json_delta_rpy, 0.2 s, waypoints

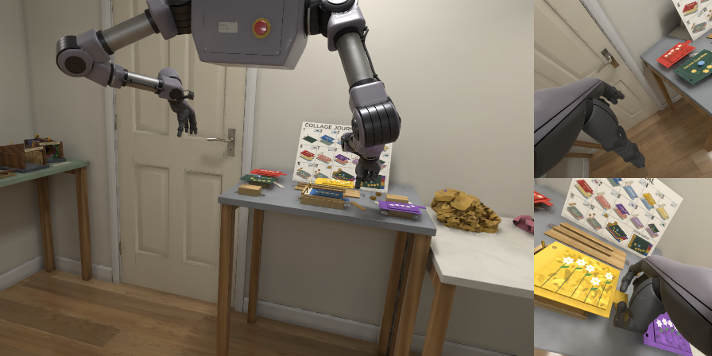R 288 -339 82, 4 13 -99, 99 -15 2, 8, tips 15 29 108, 22 60 110, 5 44 67, -12 41 60, -27 39 54. L 291 343 216, 0 0 -100, -100 0 0, 96, tips 15 12 123, 26 -105 124, 5 -106 125, -16 -106 122, -40 -102 103. Base. Camera -985 -314 400, 94 23 -24, 26 -96 7

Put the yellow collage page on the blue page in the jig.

{"right": {"position": {"x": -0.8, "y": 2.2, "z": -5.0}, "rotation": {"roll": 0.3, "pitch": 0.0, "yaw": 0.1}, "grip": 0.00, "thumb": {"thumb_x": 0.5, "thumb_y": 4.1, "thumb_z": -1.2}, "index": {"index_x": 0.0, "index_y": -5.1, "index_z": -2.5}, "middle": {"middle_x": 0.0, "middle_y": 0.0, "middle_z": 0.6}, "ring": {"ring_x": 0.0, "ring_y": 0.0, "ring_z": 0.8}, "little": {"little_x": 0.2, "little_y": 0.3, "little_z": 0.6}}, "left": {"position": {"x": 0.6, "y": -0.2, "z": -0.1}, "rotation": {"roll": -0.1, "pitch": 0.0, "yaw": 0.0}}, "base": {"forward": -0.1, "left": 0.4, "turn_left": 0.0}}
